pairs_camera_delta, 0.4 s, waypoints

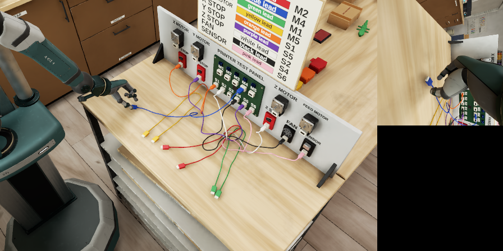R -218 -91 1316, 56 65 52, 33 -74 58, 15, tips 15 25 125, 15 68 126, 7 43 74. Base. Camera 1009, -1 -62 -78

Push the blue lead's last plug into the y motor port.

position x=+0 y=+13 z=+17 rotation rx=+0.1 ry=-0.1 rz=-0.3 grip=+1 thumb thumb_x=+0 thumb_y=+0 thumb_z=+0 index index_x=+0 index_y=+0 index_z=+0 middle middle_x=+0 middle_y=+0 middle_z=+0 | base forward=+0 left=+0 turn_left=+0.0
